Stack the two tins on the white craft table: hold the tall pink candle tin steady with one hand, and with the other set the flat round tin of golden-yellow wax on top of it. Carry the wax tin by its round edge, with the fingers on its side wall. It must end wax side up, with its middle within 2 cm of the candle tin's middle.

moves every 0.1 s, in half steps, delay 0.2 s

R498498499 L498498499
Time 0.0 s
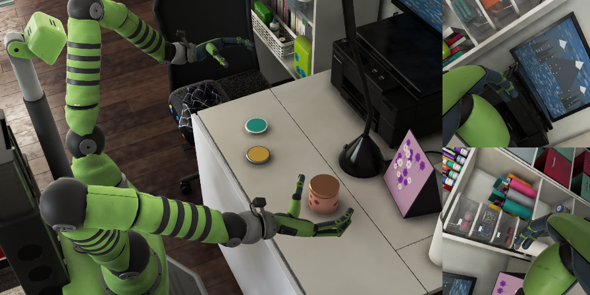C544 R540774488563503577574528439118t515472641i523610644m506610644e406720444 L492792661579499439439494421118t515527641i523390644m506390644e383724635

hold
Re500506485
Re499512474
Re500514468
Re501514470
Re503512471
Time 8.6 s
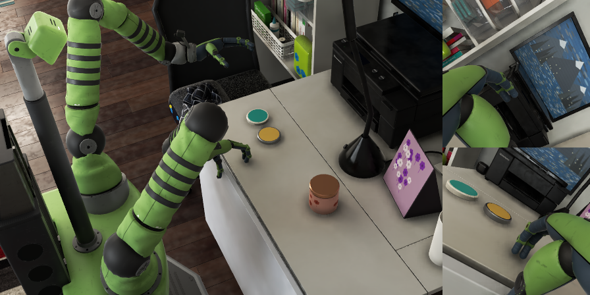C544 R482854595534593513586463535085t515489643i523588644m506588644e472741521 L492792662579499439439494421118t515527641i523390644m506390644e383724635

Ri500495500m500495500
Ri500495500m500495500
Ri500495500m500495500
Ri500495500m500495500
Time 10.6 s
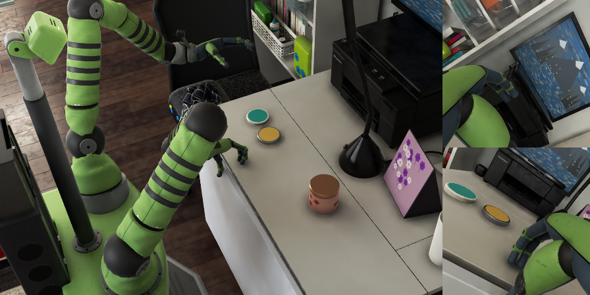C544 R482853595536592514586462534066t515488643i523568645m506569645e471741521 L492792662579499439439494421118t515527641i523390644m506390644e383724635

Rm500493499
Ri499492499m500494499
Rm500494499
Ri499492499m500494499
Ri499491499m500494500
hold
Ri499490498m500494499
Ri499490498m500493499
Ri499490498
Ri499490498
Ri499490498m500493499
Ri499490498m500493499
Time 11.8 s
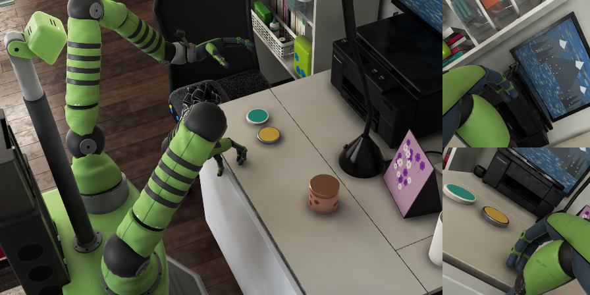C544 R483852595536592514586461534060t515488643i524563646m506562645e471740521 L492792662579499439439494421118t515527641i523390644m506390644e383724635

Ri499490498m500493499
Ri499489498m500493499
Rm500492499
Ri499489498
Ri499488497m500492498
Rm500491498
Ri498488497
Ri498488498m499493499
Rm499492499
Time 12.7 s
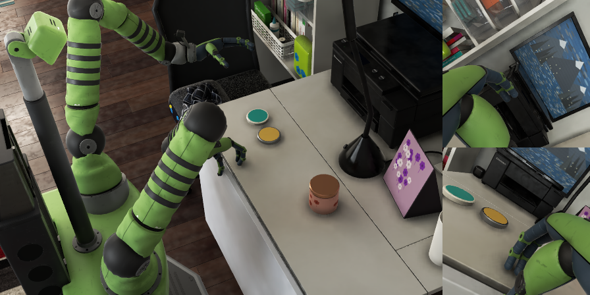C544 R483852595536592515586461534056t515488643i525559646m507557645e471740521 L492792661579499439439494421118t515527641i523390644m506390644e383724635

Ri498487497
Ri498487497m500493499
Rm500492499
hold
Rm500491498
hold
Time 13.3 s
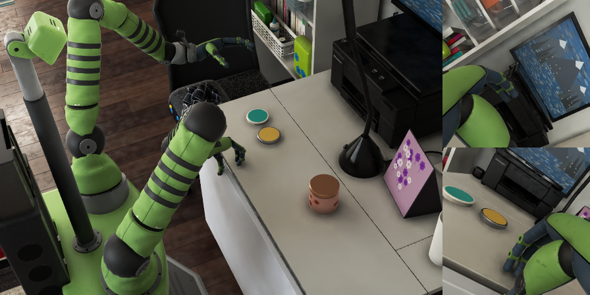C544 R483851596537592515585460534052t515488643i525555647m506554646e471740521 L492792661579499439439494421118t515527641i523390644m506390644e383724635

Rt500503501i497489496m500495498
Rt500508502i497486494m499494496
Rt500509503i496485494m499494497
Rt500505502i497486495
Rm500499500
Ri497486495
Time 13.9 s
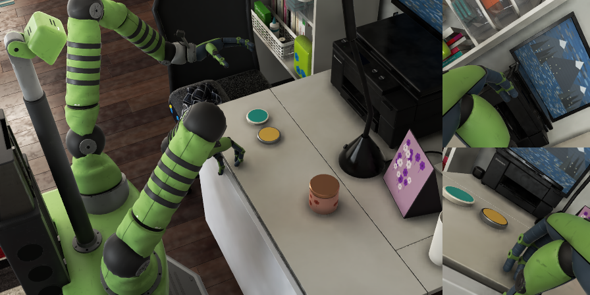C544 R483851596536592515586461534046t515491644i525556647m506548643e471740521 L492792661579499439439494421118t515527641i523390644m506390644e383724635

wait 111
R493518495
R493514495t500501502i498496498m500508502
R493498495t500496502i500518500m501530504
R494478498t500493499i500536498m500545502
R506446507497496503500t500491497i499537498m500535500
R516422519499494504500i498526497m500520498
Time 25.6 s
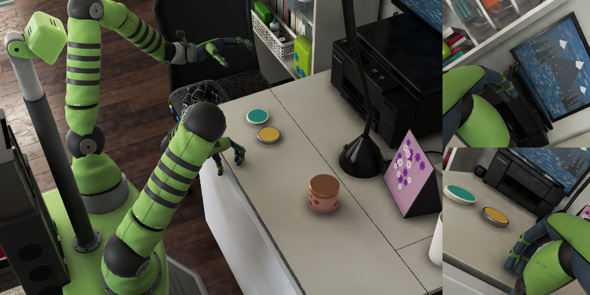C544 R482851595535593514586462535061t515490646i525564647m506567646e471740520 L492792662579499439439494421118t515527641i523390644m506390644e383724635

R535416537498492506500m500510498e496472445
R551420556497488507500
R567434571496484509500
R576448579496480509500
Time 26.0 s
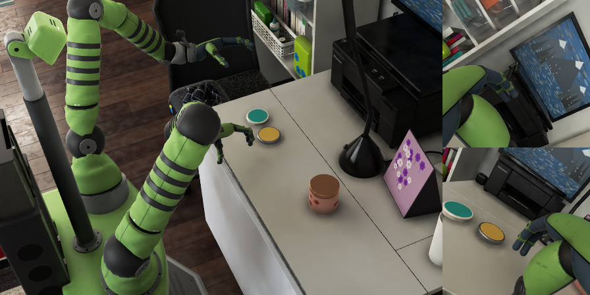C544 R486838600532594514585465538100t515483643i523598644m506597644e468734512 L492792661579499439439494421118t515527641i523390644m506390644e383724635

R583470580496480509500
R583488578497482507500t500499498
R576504568500486506500
R564516555500488506500
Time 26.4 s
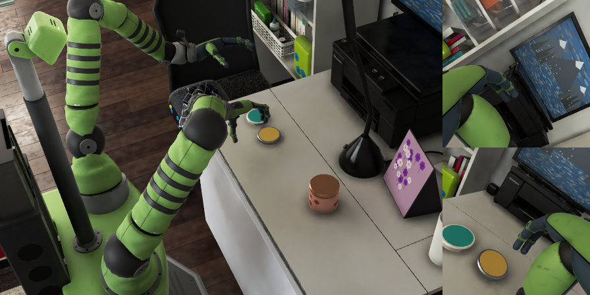C544 R498830613525596514583471548100t515483644i523598644m506599644e472735509 L492792662579499439439494421118t515527641i523390644m506390644e383724635

R546520535
R530520522499494502500
R515512510
hold
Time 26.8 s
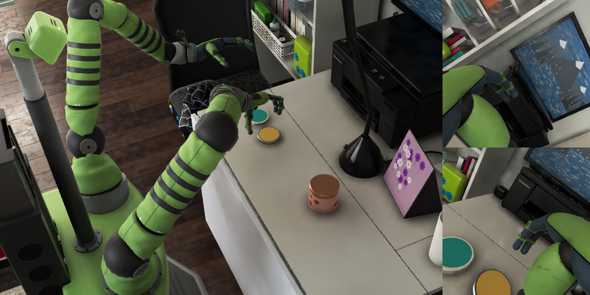C544 R511832625520597514580475555100t515483643i523598644m506599644e478742514 L492792662579499439439494421118t515527641i523390644m506390644e383724635

hold
hold
R504510501498500506500e513516505
R510524506492500514500
R514538508485502522500
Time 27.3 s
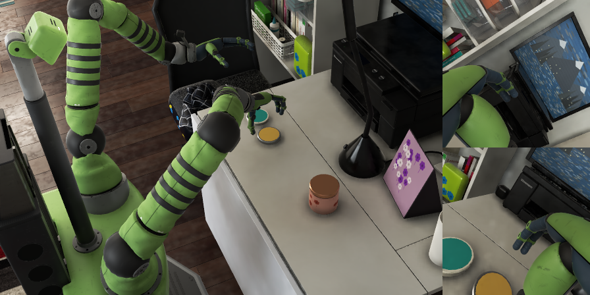C544 R512834626520597514579476556101t515483643i523598644m506599644e479744516 L492792662579499439439494421118t515527641i523390644m506390644e383724635

R512542509482500525500
R509542506484500524500
R506540502488500519500
R502532501494500510500
